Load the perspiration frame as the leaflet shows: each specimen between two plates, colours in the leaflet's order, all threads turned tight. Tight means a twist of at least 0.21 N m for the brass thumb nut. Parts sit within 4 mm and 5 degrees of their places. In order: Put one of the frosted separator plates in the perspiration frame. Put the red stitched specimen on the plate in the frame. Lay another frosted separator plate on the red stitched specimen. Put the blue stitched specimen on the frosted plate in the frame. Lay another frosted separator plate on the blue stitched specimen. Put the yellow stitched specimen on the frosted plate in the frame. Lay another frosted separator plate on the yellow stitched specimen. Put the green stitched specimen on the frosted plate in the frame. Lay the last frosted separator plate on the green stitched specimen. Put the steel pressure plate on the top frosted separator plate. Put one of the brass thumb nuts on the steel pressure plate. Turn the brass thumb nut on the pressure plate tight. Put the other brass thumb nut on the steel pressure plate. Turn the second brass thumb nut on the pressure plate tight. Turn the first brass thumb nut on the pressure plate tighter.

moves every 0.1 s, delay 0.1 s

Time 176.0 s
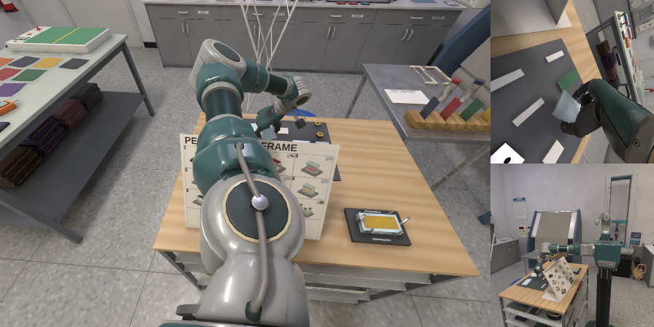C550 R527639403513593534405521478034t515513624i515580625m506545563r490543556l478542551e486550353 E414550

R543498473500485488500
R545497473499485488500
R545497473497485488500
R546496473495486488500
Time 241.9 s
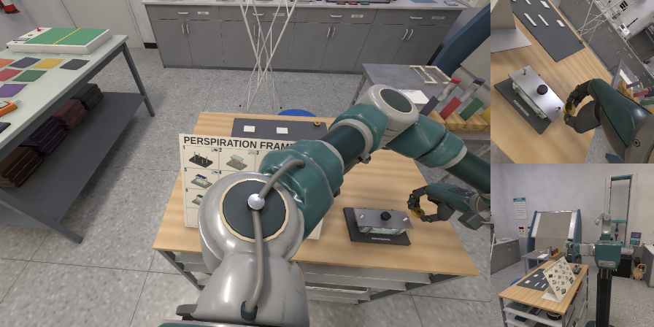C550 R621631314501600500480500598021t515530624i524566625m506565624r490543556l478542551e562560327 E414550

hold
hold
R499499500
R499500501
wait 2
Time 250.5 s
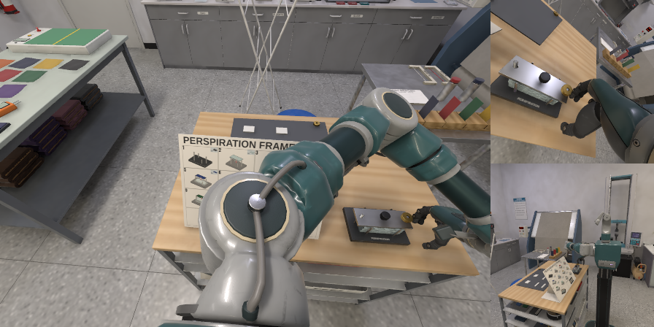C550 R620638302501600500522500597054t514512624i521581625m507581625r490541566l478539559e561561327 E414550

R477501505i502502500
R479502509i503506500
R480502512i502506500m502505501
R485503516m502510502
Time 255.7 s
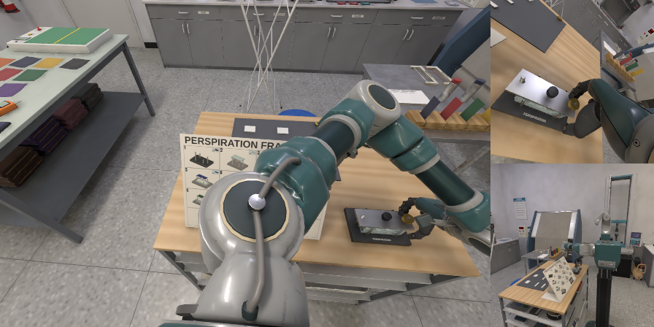C550 R617640309500600500521500598061t515512624i524584626m508592626r490541566l478539559e558560330 E414550

R512497489i499496500m498490499
R510498486i499494499m499492499
R502499484i500493499m500496499
R494500485i500494500
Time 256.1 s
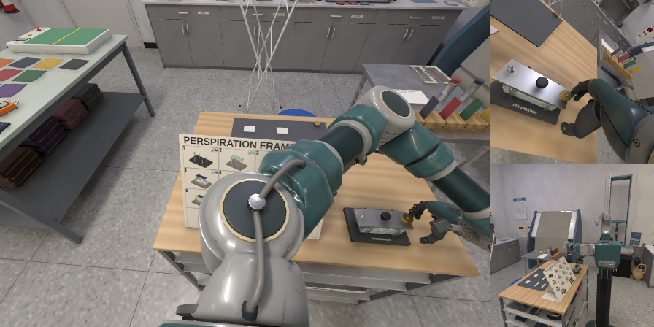C550 R622639305500600500522500598056t514512624i523583625m506582625r490541566l478539559e563561326 E414550

R486500491
R482500497
R479501502i502501500
R479501505i502505500
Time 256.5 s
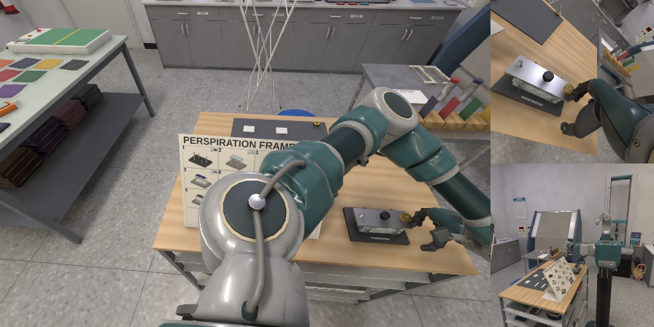C550 R617639302501600500522500597051t514512624i522575625m506582625r490541566l478539559e560561329 E414550

R480501508i503507500
R481502511i502507500
R485503516i501504500m502508502
R492503519i499501500m502513503
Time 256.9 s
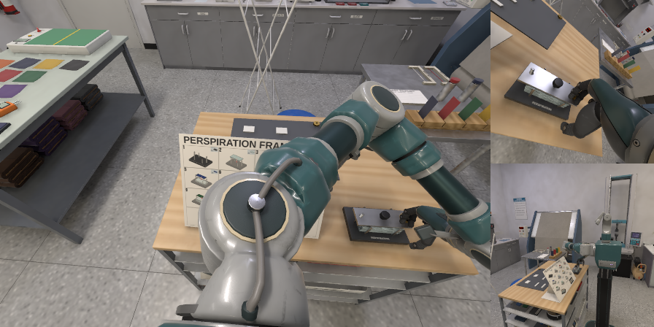C550 R611638304501600500523500597049t515512624i525581625m505571623r490541566l478539559e556560334 E414550

R503503517m502517504
R513503513m501520504
R520503506m501523504
R523503499m500516502
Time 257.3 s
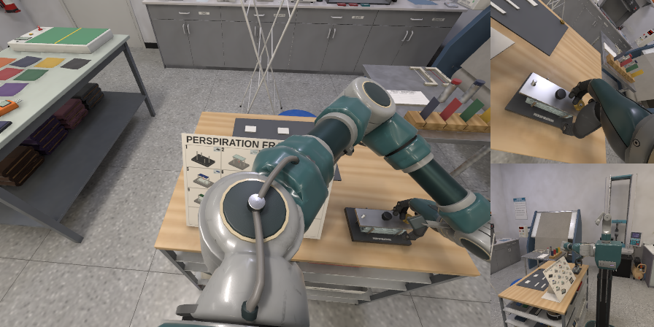C550 R612638310500600501521499598053t515512624i524582625m509578625r490541566l478539559e557560334 E414550

R519500494m498504500
R515498493m498494499
R513498489i499495500m497490499
R510499486i499493500m499491499e510505489
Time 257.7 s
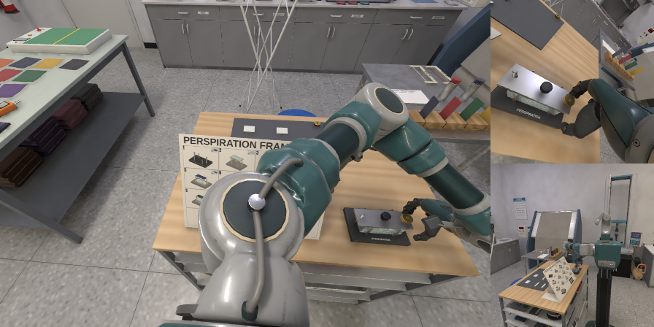C550 R620639308500600500521500598060t515512624i524586625m507589626r490541566l478539559e561561328 E414550

R504499482i499493501m500495500e508507490
R497499481i500494500e506503493
R487499485i500497500e501501499
R482499491i500501500
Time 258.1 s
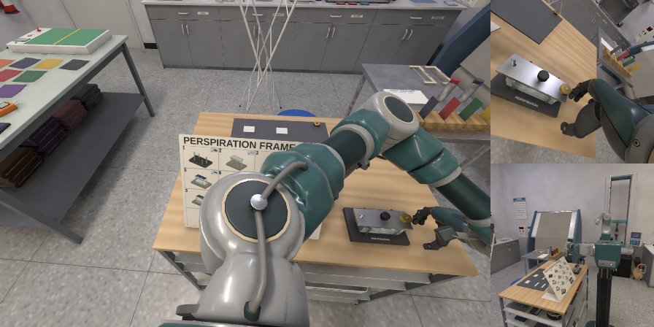C550 R621639301500600500522500598053t514512624i523579625m506582625r490541566l478539559e563562326 E414550

R486497497i500503500
R494496499
hold
hold
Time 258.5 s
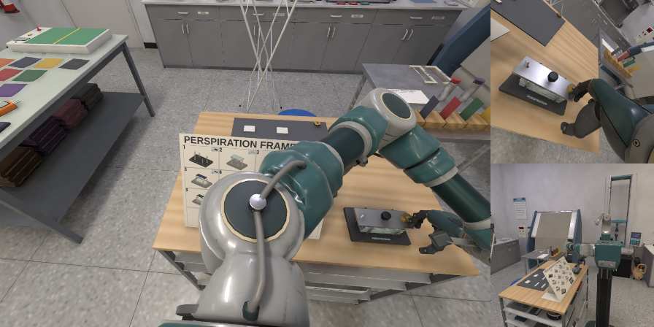C550 R617638300501600500522500598054t515512624i523581625m506582625r490541566l478539559e562561327 E414550

hold
hold
R499488500t500505500i500495500m500495500
R499477504501499499500t501509500i500496500m500496499l501500499
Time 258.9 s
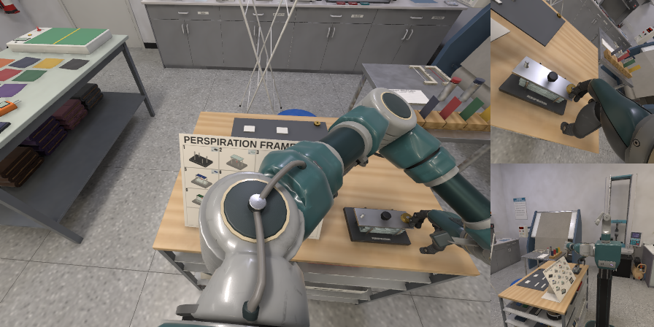C550 R617637300500600500522500598053t515513624i523580625m506581625r490541566l478539559e562561327 E414550

R499474519504496495500t500502500i500498500m500498500l501500500
R499479535507493491500t500504500i500498500m500497500
R500483545509492488500t501514498i500492499m500492499r500500498l500500499
R500487549509492487500t500502500i500498500m500499500r500499500l500499500
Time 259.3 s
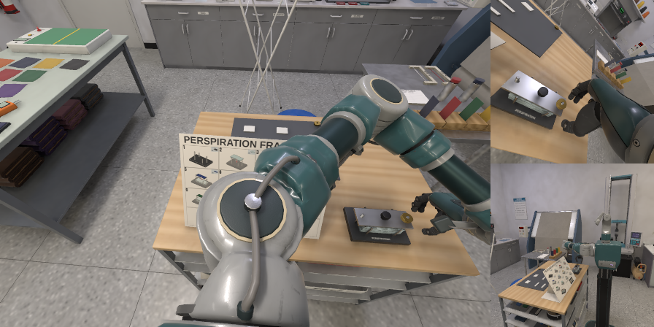C550 R618627313511599509513490599040t515521624i523575625m506575625r490541565l479539559e556557334 E414550

R500490550509492488500t500497500i500501500m500501500r500500501
R499492551508492489500l500500501
R498493551507493490500
R498494551506494491500
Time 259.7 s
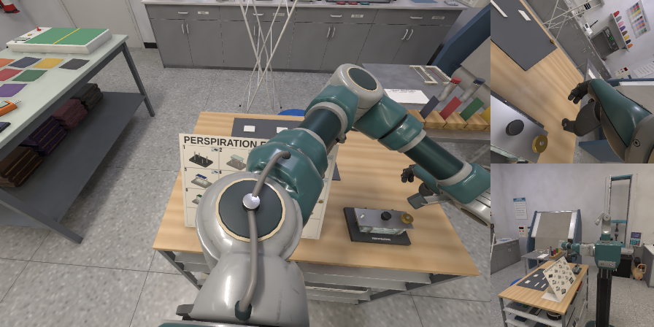C550 R619624335525594522500478598043t515518624i523576625m506576625r490540566l479539560e547556340 E414550

R497495552505495492500
R495497552504495493500
R493498552504496495500
R492499551503497497500
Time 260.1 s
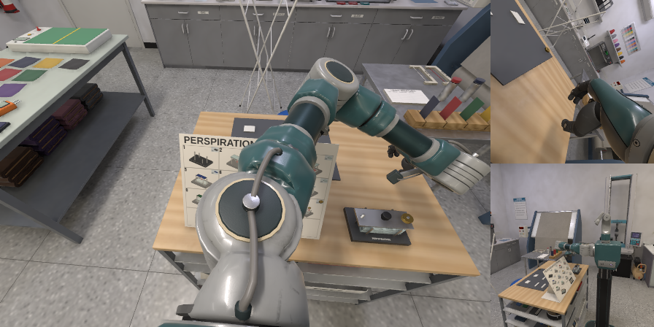C550 R618622357532590529490472596043t515518624i523576625m506576625r490541566l479539560e538555345 E414550

R490499551502498498500
R487500551501498499500
R484501550500499501500
R482503549500500502500
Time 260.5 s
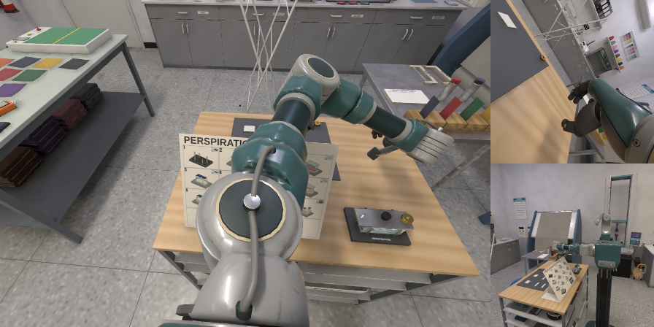C550 R613623379532590531488471595043t515518624i523576625m506576625r490541566l479539560e530555349 E414550

R478504548499501503500
R475504547498501504500
R472504545498502505500
R470506543497503505500
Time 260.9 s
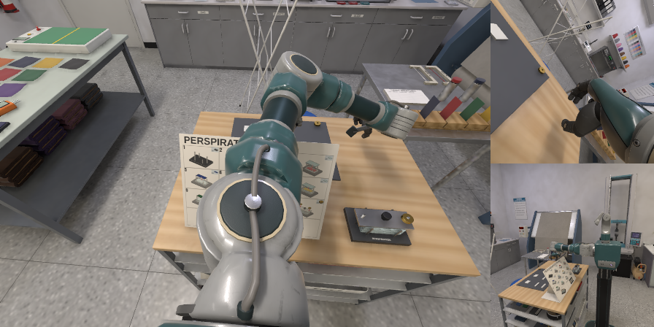C550 R604625399527592528491473596043t515518624i523576625m506576625r490541566l479539560e522555351 E414550

R466507540497503506500
R463507538496504506500
R461507536495505506500
R460507534495505507500
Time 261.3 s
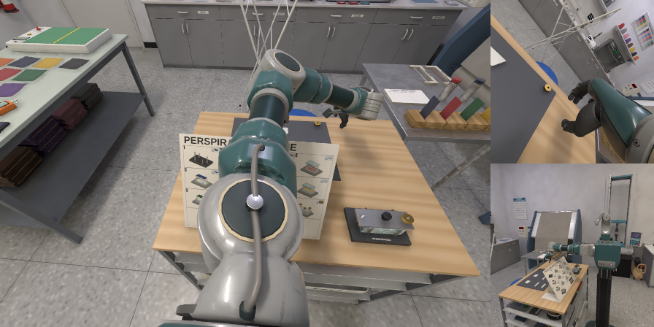C550 R589629415519596521499479598043t515518624i523576625m506576625r490541566l479539560e514554353 E414550

R458508532495505507500
R457509531494505507500
R456509530494505507500
R457509527494506507500
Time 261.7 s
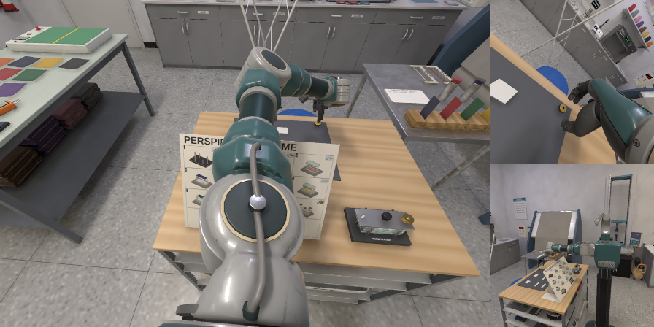C550 R571633429510599511508488599043t515518624i523576625m506576625r490541566l479539560e508554354 E414550

R456509525494506506500
R458510523494506506500
R466510518495505505500
R476508511496503504500
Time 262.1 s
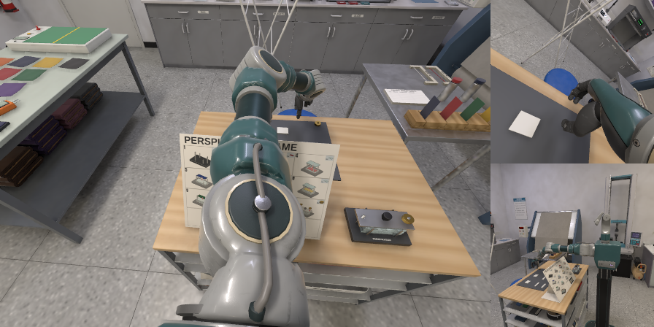C550 R555638439502600502516498599043t515518624i523576625m506576625r490541566l479539560e507554354 E414550

R487504504
hold
hold
R500498496500501500500
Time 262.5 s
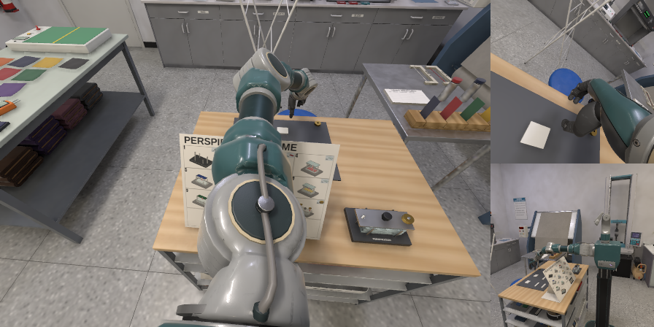C550 R551639441500600500517500599043t515518624i523576625m506576625r490541566l479539560e509555354 E414550

hold
hold
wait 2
R499498495
R499498494
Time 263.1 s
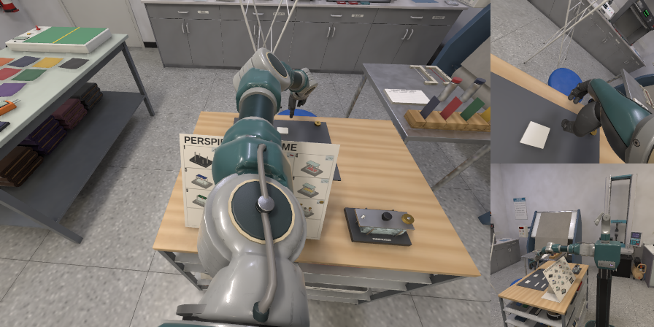C550 R551639441500600500518500598043t515518624i523576625m506576625r490541566l479539560e509555354 E414550

hold
R498498496
hold
R499498496
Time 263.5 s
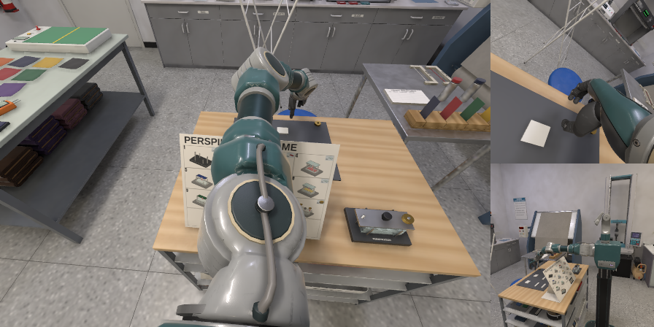C550 R551639440500600500518500598043t515518624i523576625m506576625r490541566l479539560e508554354 E414550

hold
B494500500
B482501499
B467502499
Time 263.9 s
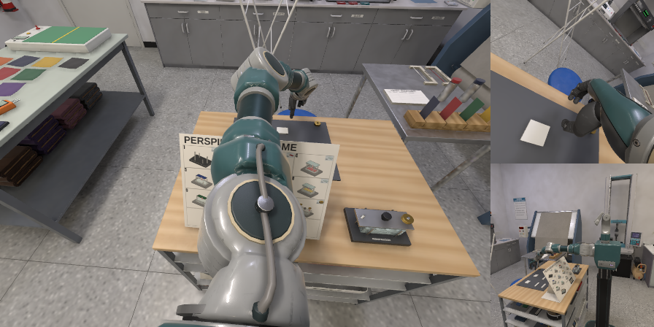C550 R552639440500600500518500598043t515518624i523576625m506576625r490541566l479539560e508554354 E414550

B456502498
B450502498
B448502498
B452502499
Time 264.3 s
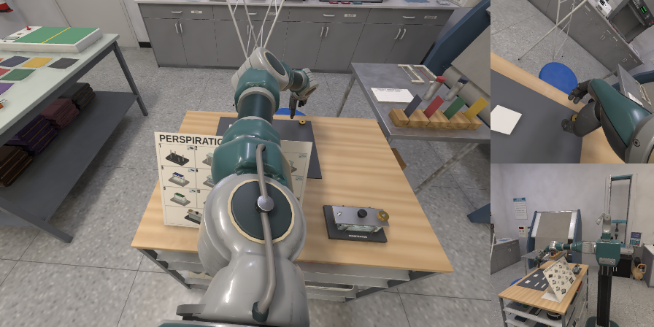C550 R552639440500600500518500598043t515518624i523576625m506576625r490541566l479539560e507554354 E414550

B460502499
B471501499
B485501500
hold
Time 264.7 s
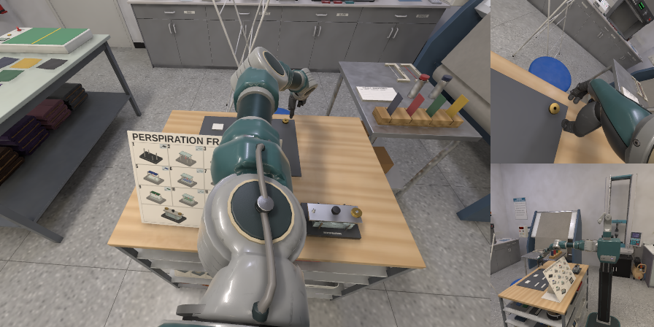C550 R551639440500600500518500598043t515518624i523576625m506576625r490541566l479539560e505554354 E414550

hold
hold
hold
hold
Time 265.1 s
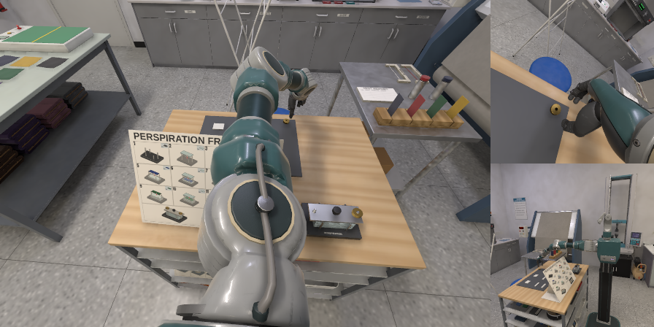C550 R552639440500600500518500598043t515518624i523576625m506576625r490541566l479539560e508554354 E414550

hold
hold
R498498497
hold
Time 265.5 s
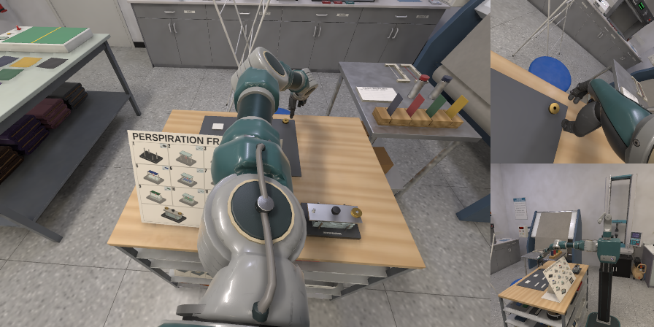C550 R552639440500600500518500598043t515518624i523576625m506576625r490541566l479539560e507554354 E414550

hold
R496506499
R492514501
R490519502
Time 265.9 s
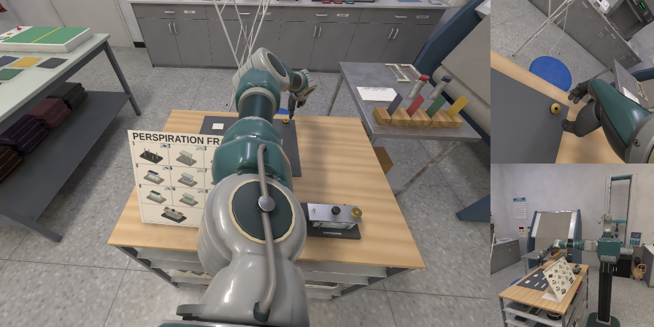C550 R551641441500600500518500598043t515518624i523576625m506576625r490541566l479539560e508555354 E414550

R491520502
R494518500
R496514498
R498510496
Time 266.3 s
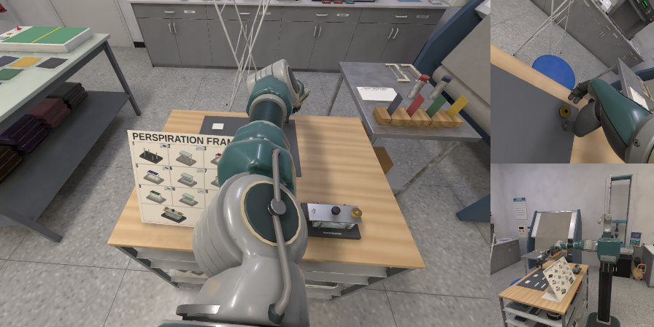C550 R547650443500600500518500598043t515518624i523576625m506576625r490541566l479539560e516561352 E414550

R499507496
R499503495
hold
hold
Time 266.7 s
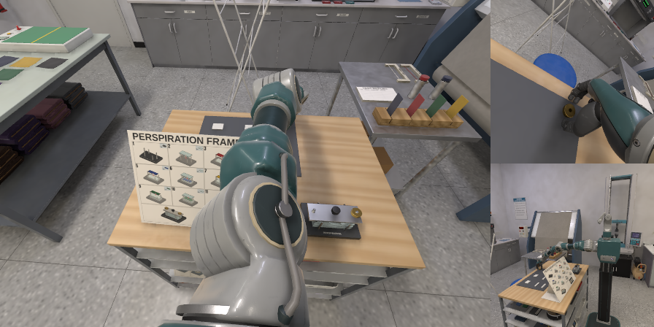C550 R547653443500600500518500598043t515518624i523576625m506576625r490541566l479539560e518563352 E414550

Rt500503500i500498500m500498500
Rt500508500i500492500m500492500
Rt500512500i500489500m500489500
Rt500511500i500489500m500488500
Rt500501500i500501500m500500499
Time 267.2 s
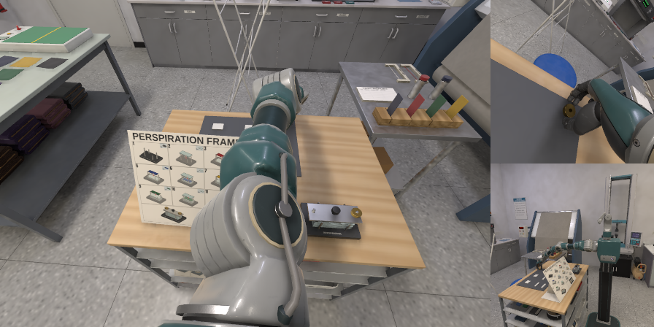C550 R547653443500600500518500598027t515526624i523568625m506567625r490541566l479539560e518563352 E414550

Rt501513496i499495498m500495497r500500498l500500498
Rt503526491i498489496m499489495r500500497l501500497
Rt504532487i498484495m499485494
Rt503529488i498484495m499485494r500500497l501501497
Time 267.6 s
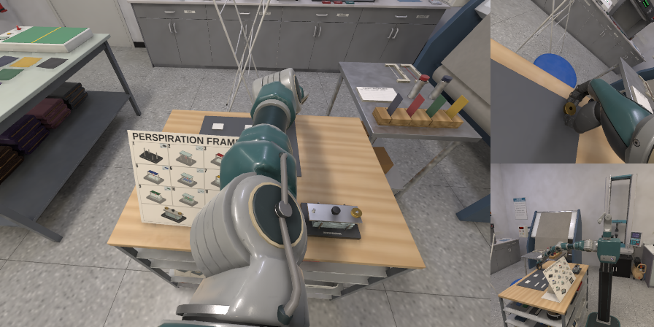C550 R547653443500600500518500598022t515530623i523567625m506566624r490541564l479539558e518563352 E414550

Rt503530488i498482495m500484494r500500497
Rt503529488l500500498
Rr500500497l500500498
Rt503530487l500500498
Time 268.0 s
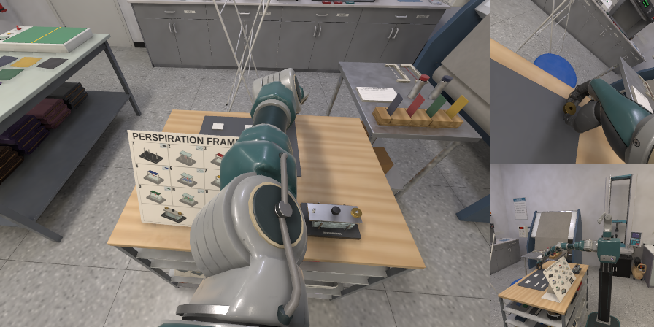C550 R547653443500600500518500598021t515530624i524566625m506565625r490540561l479540555e518563352 E414550

hold
Rt503529488i498484495m499485494r500501497l500501498
R499497495
hold
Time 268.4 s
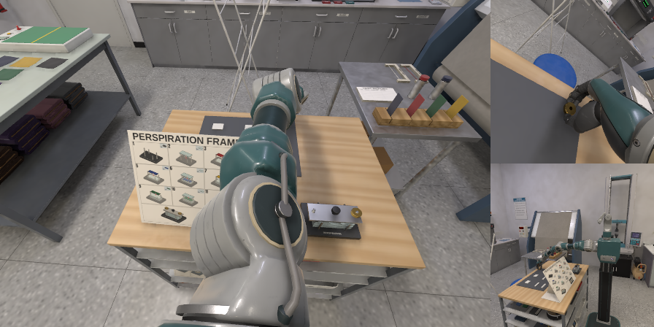C550 R547652443500600500518500598020t515530624i524566625m506565625r490541558l479540552e518563352 E414550

Rt503527489i497485495m500486494r500501499l500501499
Rm500487495
Rt503526490
Rr499501499
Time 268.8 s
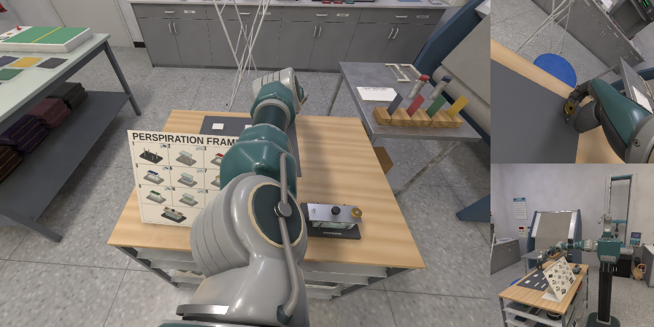C550 R547652443500600500518500598021t515530624i524566625m506565625r490542557l478542551e518562352 E414550

R499492495
R499485496
R500477494
R502472489501499500500
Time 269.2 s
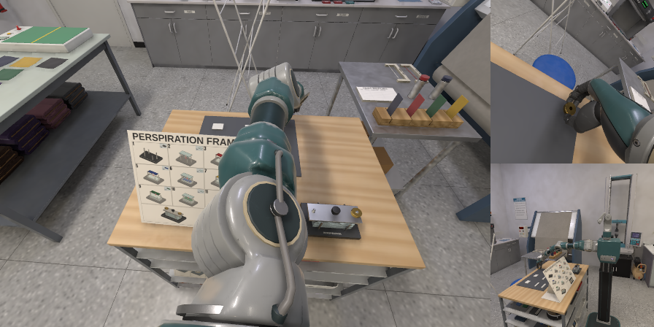C550 R547649443500600500518500598021t515530624i524566625m506565625r490543556l478542551e516560352 E414550

R505470485502497499500
R510475478504495497500
R515481471506494496500
R520485466506493496500
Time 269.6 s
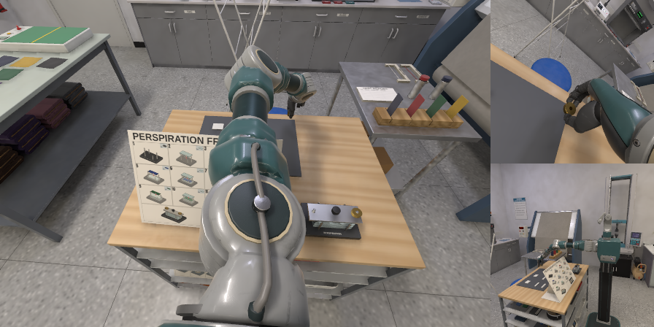C550 R552638435504600505512494599021t515530624i524566625m506565625r490543556l478542551e501553354 E414550

R524487460507491495500
R528488454508490493500
R528489451508490492500
R527491450507490492500
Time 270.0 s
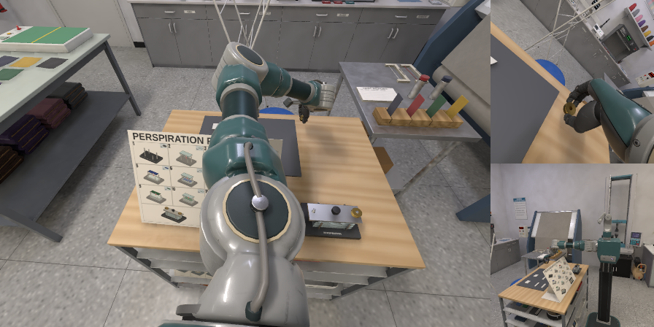C550 R564633418512598518497483598021t515530624i524566625m506565625r490543556l478542551e496552354 E414550

R525493449506491492500
R524494448506492492500
R521495447505493492500
R518496446504494493500
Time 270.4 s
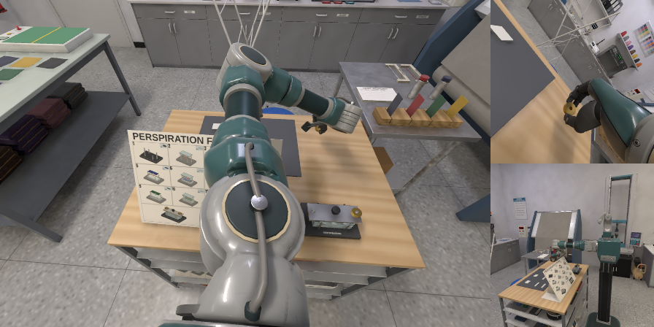C550 R573630400520594527485475596021t515530624i524566625m506565625r490543556l478542551e499552354 E414550

R515498445502496494500
R513499445501497495500t503525491m500488495
R512499445499497496500
R511500444498498498500
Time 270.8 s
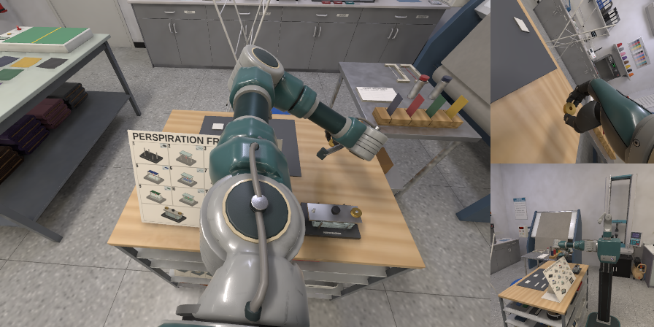C550 R580629375527591532476474594021t515530624i524566625m506565625r490543556l478542551e507554354 E414550

R510500444496499501500
R509501444495500503500
R509500445493500505500
R510500445491500507500
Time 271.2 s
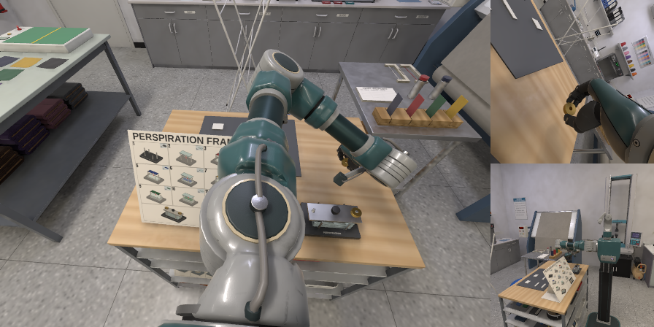C550 R583629355526593528476478595021t515530624i524566625m506565625r490543556l478542551e515555353 E414550

R511499445489501509500
R512500446488501511500
R513500448488501512500
R512502452488501512500
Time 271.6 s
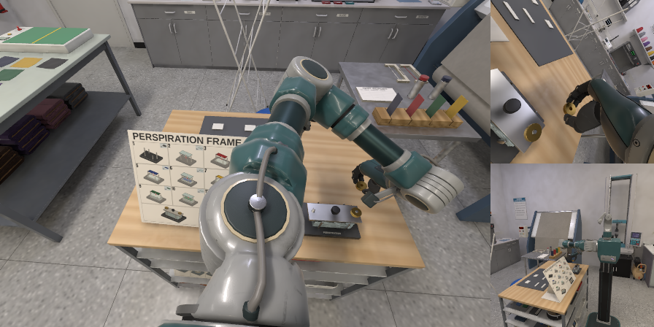C550 R588629329511599511479491597021t515530624i524566625m506565625r490543556l478542551e534557347 E414550

R509504462490501510500
R506505473492500507500
R503503486496500504500
hold
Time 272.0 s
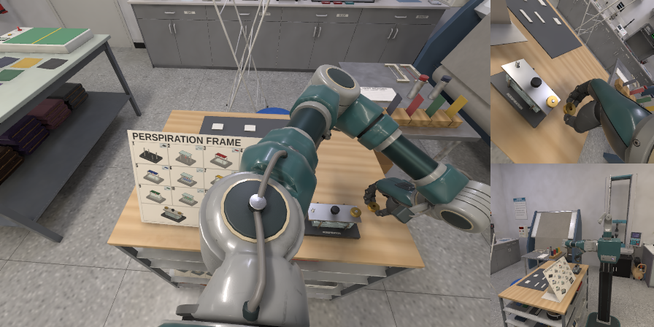C550 R591631318500600501480499598021t515530624i524566625m506565625r490543556l478542551e542558344 E414550

hold
hold
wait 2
R499501501
R499501503
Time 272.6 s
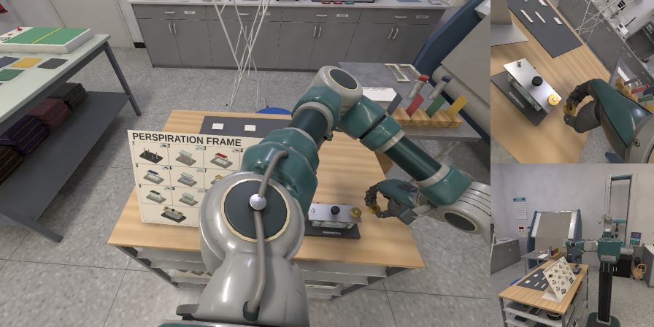C550 R591631317500600500480499598021t515530624i524566625m506565625r490543556l478542551e543558343 E414550

hold
R499500500
hold
hold
B501500500
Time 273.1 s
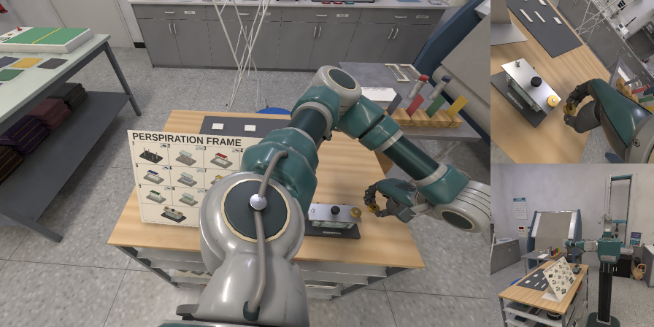C550 R591632318500600501480499598021t515530624i524566625m506565625r490543556l478542551e542558343 E414550

B509500500
B523499501
B539498502
B551498503
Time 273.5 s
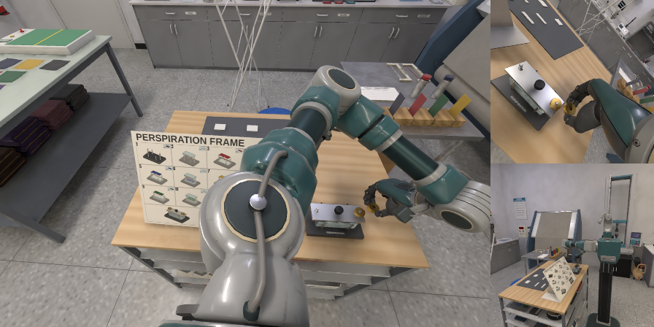C550 R590632319499600501480499598021t515530624i524566625m506565625r490543556l478542551e540558344 E414550

B557498503
B556497503
B548497502
B534498501
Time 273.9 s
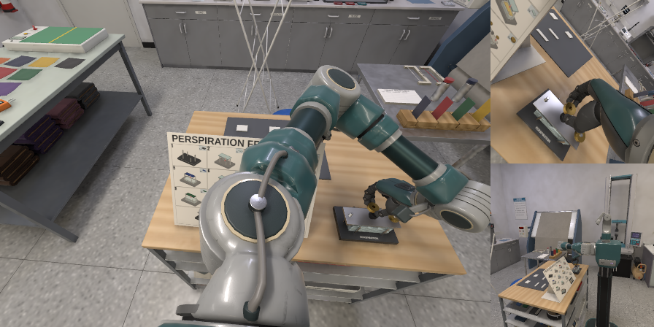C550 R592631318500600500480500598021t515530624i524566625m506565625r490543556l478542551e544558343 E414550

B517500501
hold
hold
hold
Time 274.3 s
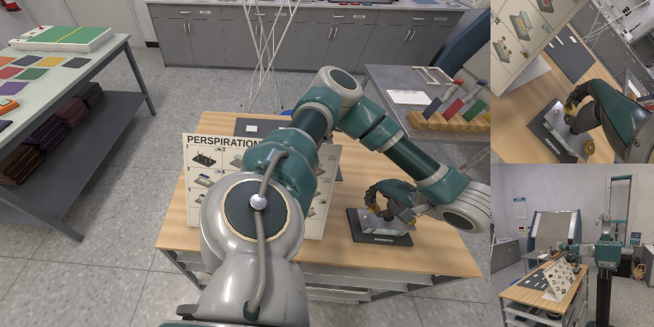C550 R592632318500600501480499598021t515530624i524566625m506565625r490543556l478542551e543558343 E414550

hold
hold
hold
hold
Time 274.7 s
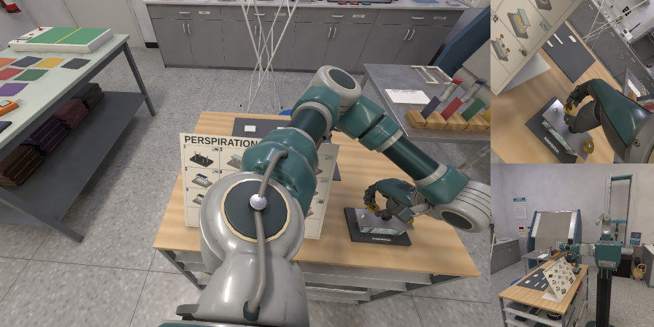C550 R591632318500600501480499598021t515530624i524566625m506565625r490543556l478542551e542558343 E414550

hold
hold
hold
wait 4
R497500498
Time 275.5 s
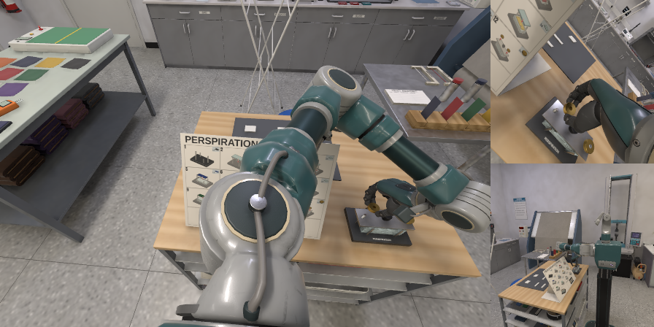C550 R591632318500600501480499598021t515530624i524566625m506565625r490543556l478542551e542558343 E414550

R495501497
R494502497
R494501497
R494501496
